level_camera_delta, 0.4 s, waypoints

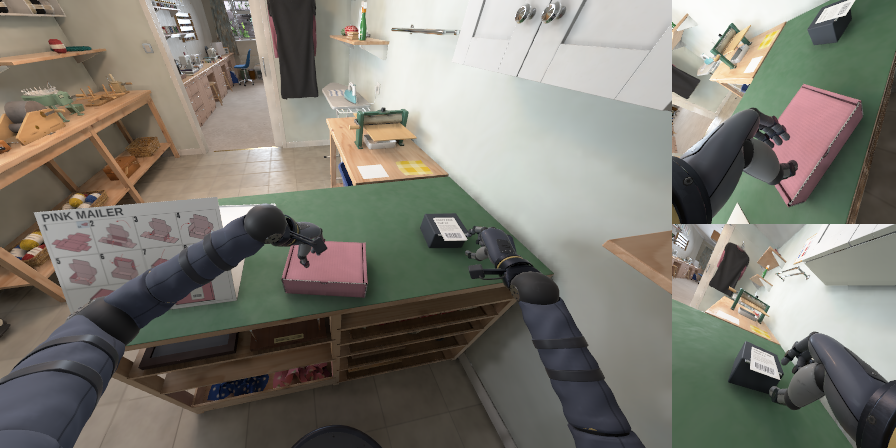R 392 480 450, -2 77 64, 16 -62 76, 24, tips 15 19 125, 15 73 126, 6 44 74, -10 40 66, -21 39 60. L -65 466 388, 0 100 0, -47 0 -88, 33, tips 15 -23 124, 21 -71 125, 4 -71 125, -12 -72 121, -27 -74 109. Base. Head -3 42. Camera 604, 0 67 74, 100 0 0

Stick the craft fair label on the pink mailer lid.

R504498500501501500494t500505499i500496499m500499500r500500499l500500499 L500500500500500500501t500500500i500500500m500500500r500500500l500500500 B500500500
